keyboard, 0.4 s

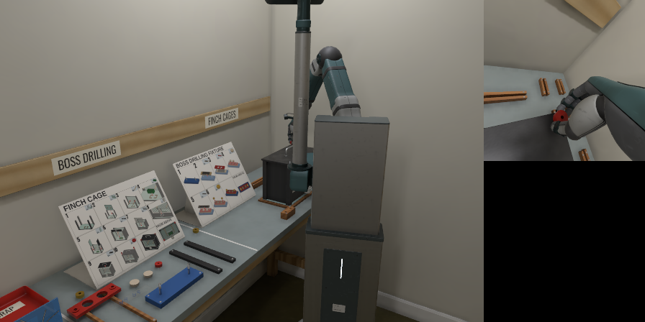R 255 558 2017, -5 100 -8, -13 7 99, 19, tips 15 30 124, 21 63 125, 4 64 125. Base. Camera 798, -1 31 95, 100 2 0

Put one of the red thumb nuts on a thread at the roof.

> x1 thumb 0 -10 3 index 1 8 2 middle 0 5 1
